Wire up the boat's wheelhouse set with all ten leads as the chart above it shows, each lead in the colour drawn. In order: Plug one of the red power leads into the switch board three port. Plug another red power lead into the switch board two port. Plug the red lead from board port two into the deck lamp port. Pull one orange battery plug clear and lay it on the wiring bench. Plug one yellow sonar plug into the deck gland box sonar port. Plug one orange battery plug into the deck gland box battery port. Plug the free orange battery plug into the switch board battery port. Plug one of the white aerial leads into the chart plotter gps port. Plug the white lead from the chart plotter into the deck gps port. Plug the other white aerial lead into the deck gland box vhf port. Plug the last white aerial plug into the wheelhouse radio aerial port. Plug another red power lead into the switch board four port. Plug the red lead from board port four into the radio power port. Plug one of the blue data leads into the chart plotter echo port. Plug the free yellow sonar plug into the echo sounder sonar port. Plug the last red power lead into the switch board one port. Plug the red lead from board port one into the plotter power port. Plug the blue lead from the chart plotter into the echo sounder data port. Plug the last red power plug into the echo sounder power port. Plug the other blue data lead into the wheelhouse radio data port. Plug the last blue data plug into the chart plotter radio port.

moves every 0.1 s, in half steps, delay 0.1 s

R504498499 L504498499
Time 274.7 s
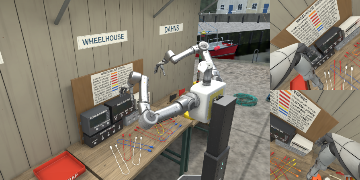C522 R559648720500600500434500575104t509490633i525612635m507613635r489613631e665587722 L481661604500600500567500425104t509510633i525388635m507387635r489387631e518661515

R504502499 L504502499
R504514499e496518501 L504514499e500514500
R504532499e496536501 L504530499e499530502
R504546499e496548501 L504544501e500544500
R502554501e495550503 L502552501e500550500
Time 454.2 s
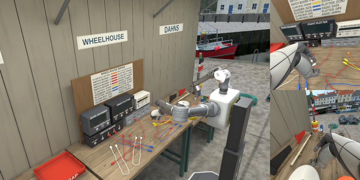C522 R680764843452577543567500574016t515528634i517574635m506547579r489543571e731664762 L542728629512591540595500470016t515472634i516426635m507453580r489457571e569654519

hold
hold
hold
R496486472498490499500 L510512516500484500500
R485472441497476497500 L515526534502468499500
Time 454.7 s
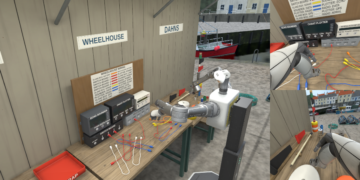C522 R680763840452577542565500576016t515528634i517574635m506547579r489543571e733663761 L542729630511591541597500474016t515472634i516426635m507453580r489457571e567654520

R478462414495466494500e563474478 L520538550506454500500
R474456400494460492500e571472472 L523544561508444500500
R472452393495456490500 L525546568508440502500
R471452391496454493500 L526548573508440502500
R471454391496454493500 L526550571507438504500
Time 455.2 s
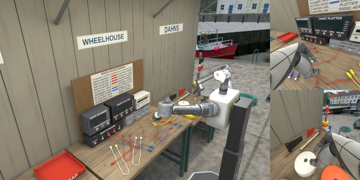C522 R672752814447582521535499594016t515528634i517574635m506547579r489543571e751655754 L546741646490588547598500521016t515472634i516426635m507453580r489457571e545664555

R469452390497456491500 L528550571507438504500e458582698
R469450388497456491500 L531550570507440504500e485568698
R469450388497454491500 L528550571506440506500e508548693
R469452388499454491500e541500475 L528548571505440506500e527530684
R468452388499454491500e534502479 L528548571505440506500e543520672
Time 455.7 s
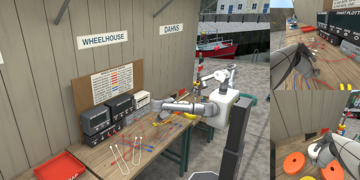C522 R664740785450587499497499600016t515528634i517574635m506547579r489543571e764652745 L552754665462584539572500569016t515472634i516426635m507453580r489457571e542678605

R469452388499456491500e524500482 L526548571504440507500e555518655
R467450389500456492500 L524548570504440507500e563518643
R472458401502460492500 L523548570505440506500e573520629
R476466422500468494500 L520546571505440506500e579522616
R485480454499482498500 L519548573502442507500e591530612
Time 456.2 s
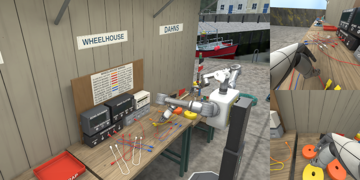C522 R658729760460591485463499593016t515528634i517574635m506547579r489543571e768652742 L558767683441580514524501597016t515472634i516426635m507453580r489457571e560684641

R496492480 L520546571502444507500e597542601
L519538562502452507500e591550580
L513530548503462505500e575550554
L506516523503478503500e542534526
L499504504502494501500
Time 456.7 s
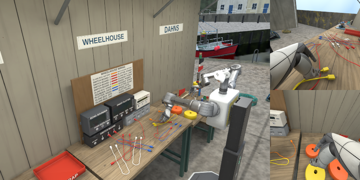C522 R657729758461590483460500592016t515528634i517574635m506547579r489543571e768652742 L562776697436576490485501599016t515472634i516426635m507453580r489457571e578693659

hold
hold
hold
hold
R499500498 L499498498
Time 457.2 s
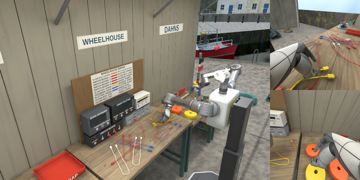C522 R657728758461590483460500592016t515528634i517574635m506547579r489543571e768652742 L562776697436576490485500599016t515472634i516426635m507453580r489457571e580695660

L497498495
hold
hold
hold
hold
L484506497t500498500i500502500
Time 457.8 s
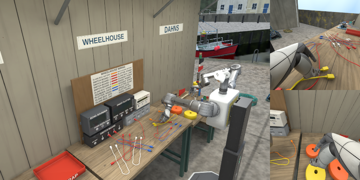C522 R657729758461590483460500592016t515528634i517574635m506547579r489543571e768652742 L561776697436576490485500599016t515472634i516426635m507453580r489457571e580694659

L468514496t500491498i501509498m500500499r500500499
L456520495t500499500i500501500m500501500r500499500
L456522495t500496499i500504499
L468524494t501485496i502515496m500500497r500499498
L485524495502500501500t500500501i500500501m499500500r500500501
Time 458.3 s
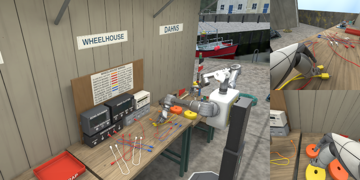C522 R657729758461590483460500592016t515528634i517574635m506547579r489543571e768652742 L552781697436576490485501599009t516467633i517431634m507453580r489456571e580699658

L495522496t500501502i500499502m500500501r500501501
L497516497t499504503i499496503m500500502
Lt500501500i499500500
L499502496t501487496i502513496m500500498r500500498
Lt503474490i505525490m500500496r500500497
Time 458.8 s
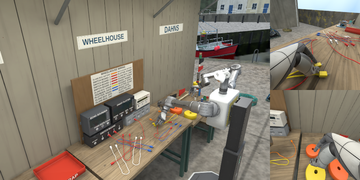C522 R657729758461590483460500592016t515528634i517574635m506547579r489543571e768652742 L551785696436576490485500599004t516464634i517434635m507453580r489457572e581702659

Lt504466484i507533483r500500497
Lt503473487i502527485m500500496r500500497
Lt503474486i496524486m500500497r500500497
L503496497499500504500t502478489i501523487m500500497r500500497
L503488497498500512500t502476488i504524487m500500497r500500497
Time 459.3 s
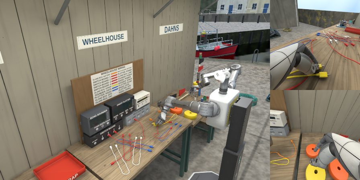C522 R657729758461590483460500592016t515528634i517574635m506547579r489543571e768652742 L550785696436576490485500599000t518456632i519442634m507453574r489457567e581702659

L505474497496500526500t503474487i505526486m500500497r500499497
L507462498495500538500t502482492i503519491m500500497r500499497
L507460498494500540500t500487495i502514494m500500497r500499497
L505466497495500536500t500489496i502512495m500500497r500499497
L501480496497498522500t500488496m500499497
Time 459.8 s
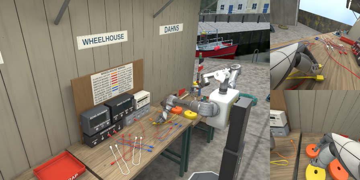C522 R657729758461590483460500592016t515528634i517574635m506547579r489543571e768652742 L551777696418556488485500599000t518456632i518442634m507453570r489456562e588702663

Lt500488495r500498499
L499498496t501488495m500499499r500498499
Lt501488495
Lt501488495
Lt501488495
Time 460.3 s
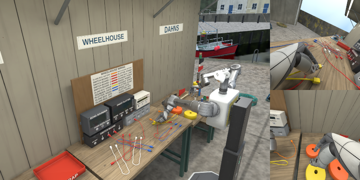C522 R657729758461590483460500592016t515528634i517574635m506547579r489543571e768652742 L551775696415550487484500599000t518457633i518443634m507452568r489453560e589702664

L501498496t501488495
Lt501488495
Lt501488495
Lt501488495
Lt501488495
Lt500488495
L499504496500500492500t500488495
L497514495503500476500t501488495
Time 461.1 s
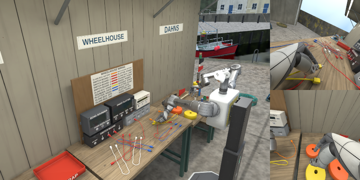C522 R657729758461590483460500592016t515528634i517574635m506547579r489543571e768652742 L551776696416552487484500599000t518457632i518443634m507452568r489453560e588702663

L495524494505500462500t501488495
L494532494508500452500t501486494i503513494
L495532494508500461500t500488495i502511495m500500501r500501501
L497524495505500478500t499498499i500501499m500502504r500502505
L501514496t498510501i498490501m500500506r500504508
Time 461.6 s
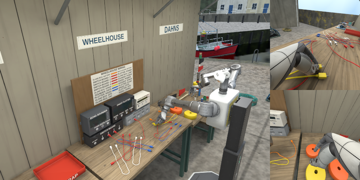C522 R656729758461590483460500592016t515528634i517574635m506547579r489543571e768652742 L550785696436576490484500599000t518457632i518442634m507452569r489454561e581702658

Lt498514502i498486502m500501507r500502507
Lt497517502i498485502r500501506
Lt498513502i499492501m500500502r500500504
Lt498508501i499498500m499500502
Lt500502501m499500502
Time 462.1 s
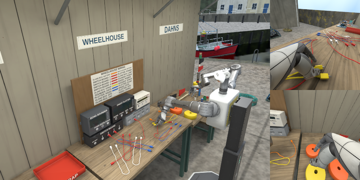C522 R657729758461590483460500592016t515528634i517574635m506547579r489543571e768652742 L551785696436576490484500599018t514474634i516427635m507453576r489457571e581702658

Lt501497500i500501500m500500502
Lm500500502
Lm500500502
Lm500500502
Lt500499500m500500502
